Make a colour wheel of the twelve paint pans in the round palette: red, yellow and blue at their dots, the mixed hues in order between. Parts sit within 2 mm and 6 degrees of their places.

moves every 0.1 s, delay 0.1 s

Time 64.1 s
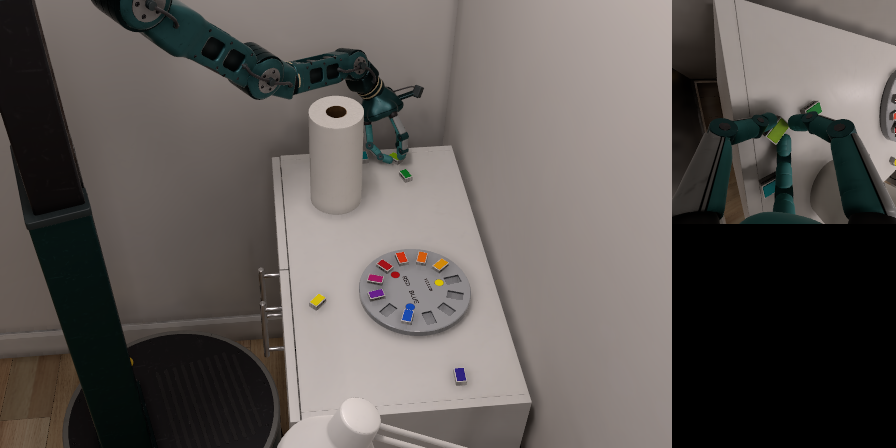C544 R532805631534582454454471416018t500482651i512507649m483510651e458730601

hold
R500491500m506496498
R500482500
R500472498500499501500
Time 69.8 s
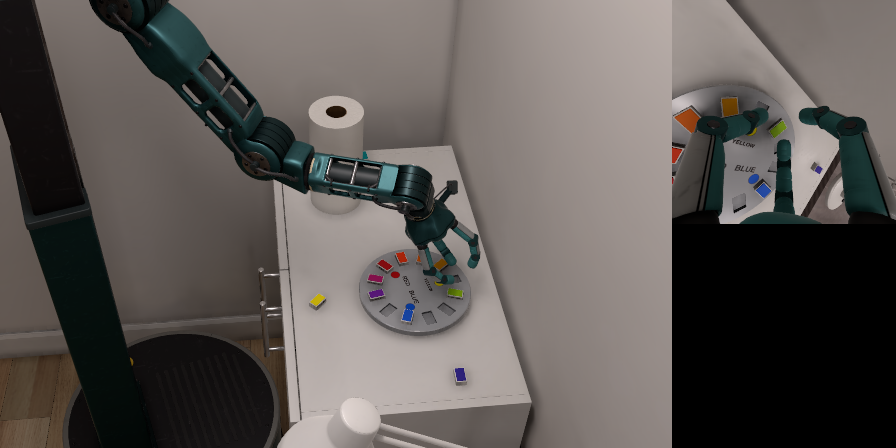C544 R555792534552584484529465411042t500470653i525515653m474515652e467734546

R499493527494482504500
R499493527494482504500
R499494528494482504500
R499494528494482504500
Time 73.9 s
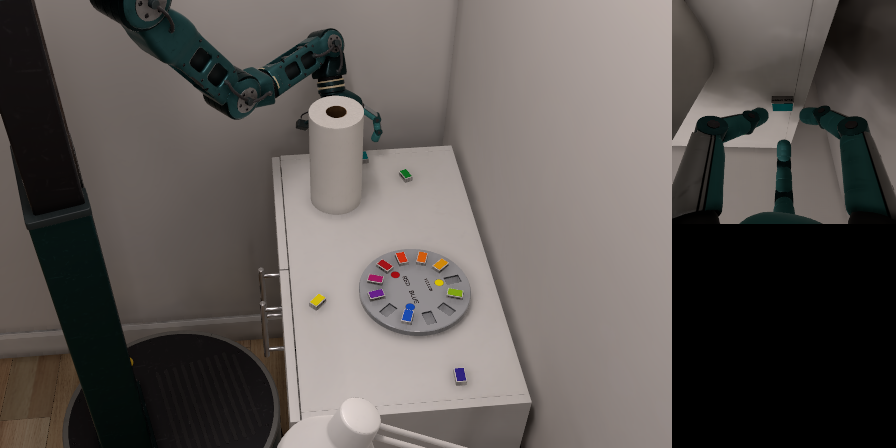C544 R513801634544589508528477593043t500470653i526515653m474515652e448738597

R507515501
R504508501
R501502500
hold
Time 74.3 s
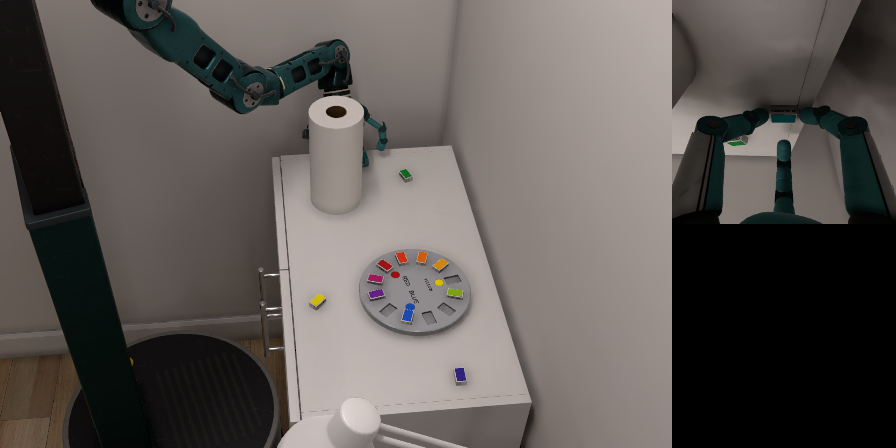C544 R515805634544589508528477593043t500471652i526515653m474515652e450737599

Rt500503500i497499500m502499500
Rt500505500i496497500m504498500
Rt500505500
Rt500501499i498499499m502499499
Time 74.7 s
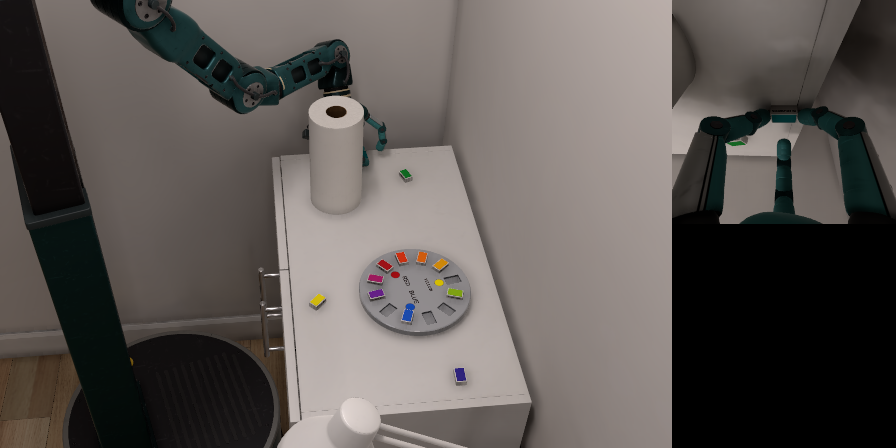C544 R515805634544589508528477593036t500474653i523513653m477513652e450737598

Rt500504498i494497497m505497498
Rt500507497i491495496m508496497
hold
Ri493496498
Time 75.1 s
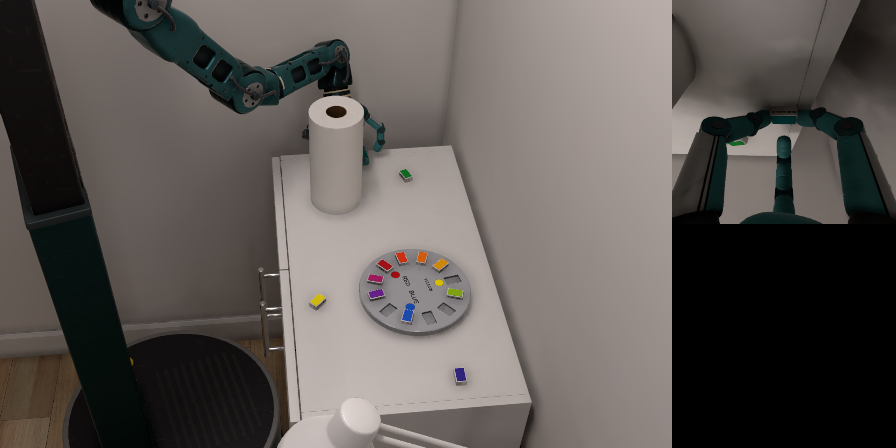C544 R515805634545589508528477593029t500476652i521512651m483510650e450737598

hold
hold
R500491500
R502483500
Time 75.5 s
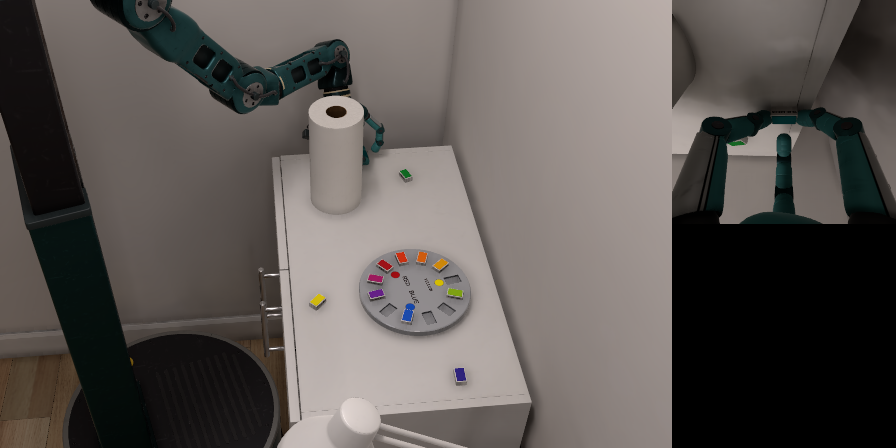C544 R515805634544589508528477593028t500476652i521512652m485509649e450737598

R515481500
R530482499499499501500
R542483496498499502500
R548485491
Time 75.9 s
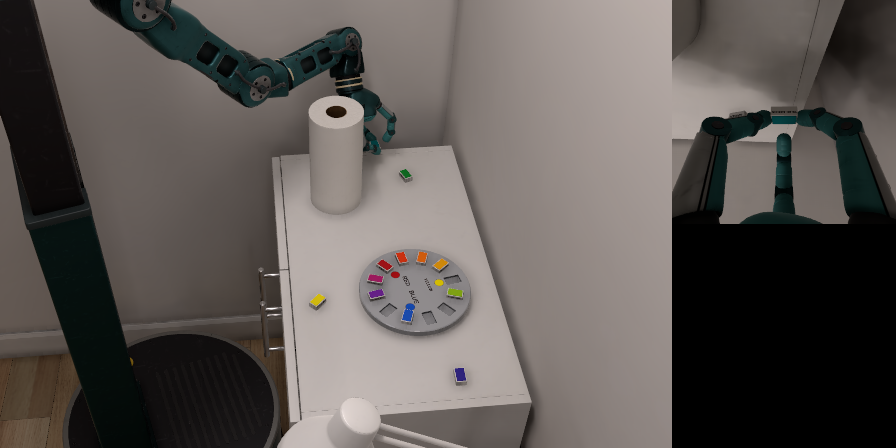C544 R526796633543590508527479594027t500476652i521512652m485509649e458731601

R549486484499500501500
R546486476499500501500
R540487468499500501500
R533489461500501501500
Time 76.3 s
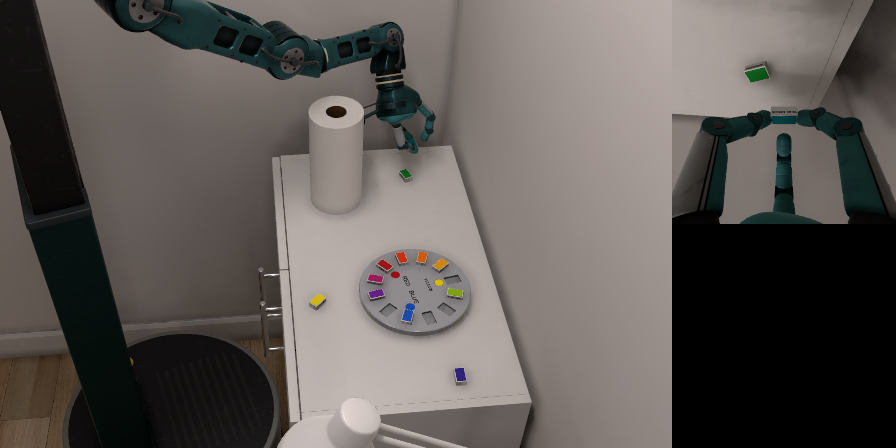C544 R546790624542591507528481594027t500476652i521512652m485509649e474717601

R525492454500501501500
R517493450
R509496448500500501500
R503497446
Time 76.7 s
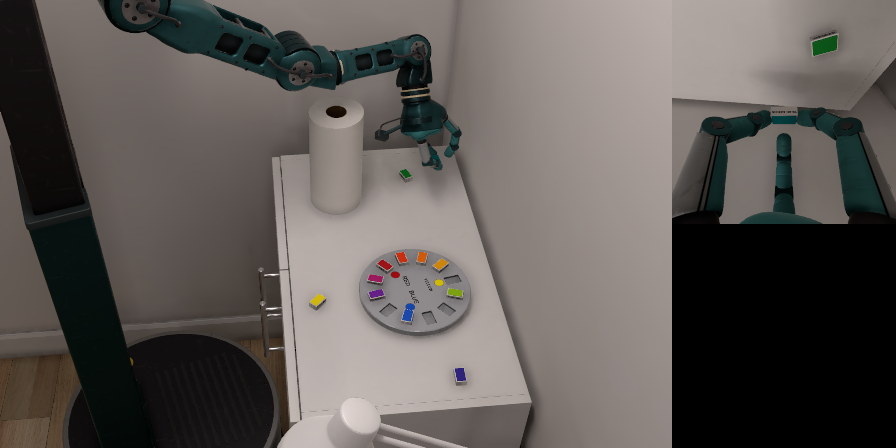C544 R554788603540591507529481594027t500476652i521512652m485509649e476721589

R499499446
R496500446
R494501447499499500500
R492502447499498500500
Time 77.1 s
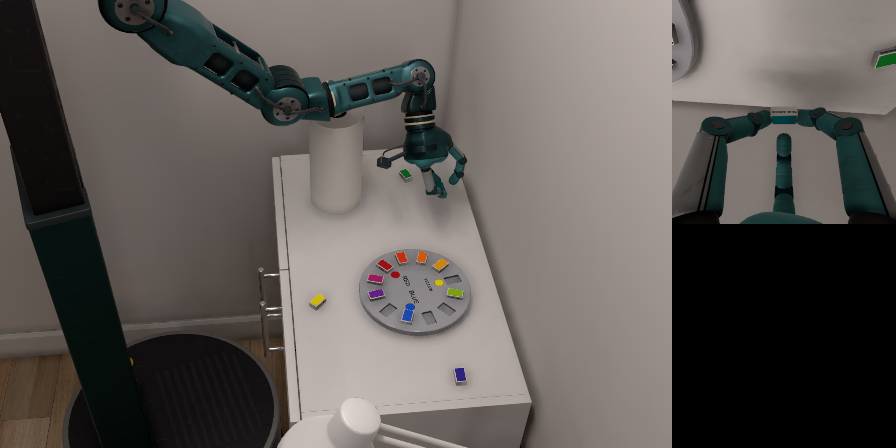C544 R553787580540592507528481594027t500476652i521512652m485509649e471731576

R491504447500498499500
R490504447500498499500
R489505447500498499500
R489505448500497499500
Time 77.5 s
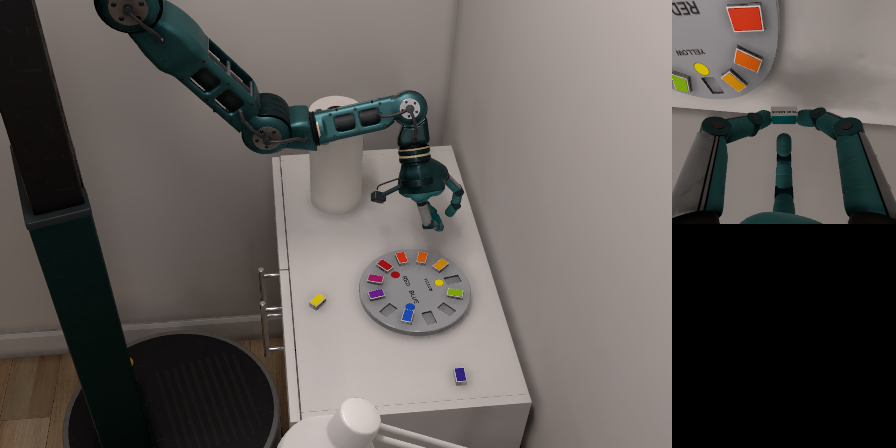C544 R549789560540591508525480595027t500476652i521512652m485509649e466737568

R490506448500497499500
R491506448500498499500
R492508447500498498500
R493509448500498498500
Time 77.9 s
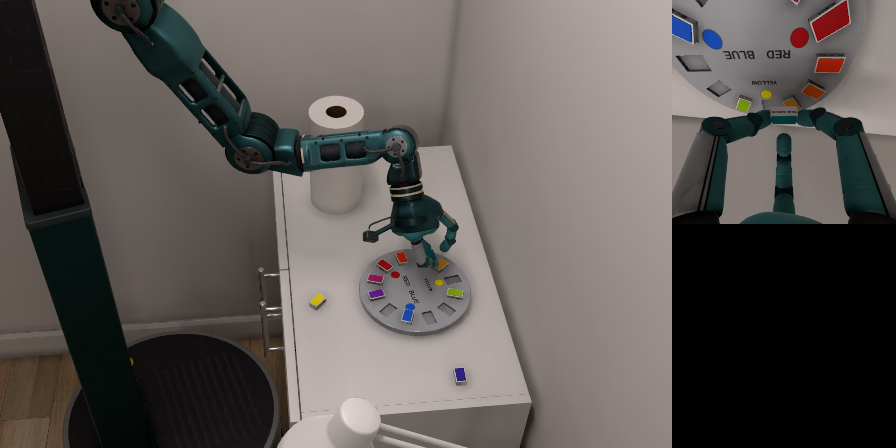C544 R545791538541591511521479596027t500476652i521512652m485509649e460740558

R494510451500498499500
R497509456501498499500
R500509464501499498500
R501508475
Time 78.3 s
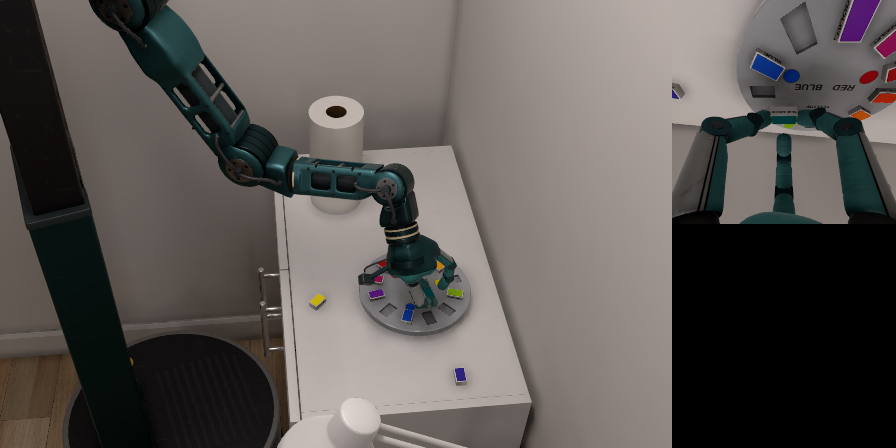C544 R544796516543589514517477596027t500476652i521512652m485509649e459739547

R501505487
hold
hold
R500500501
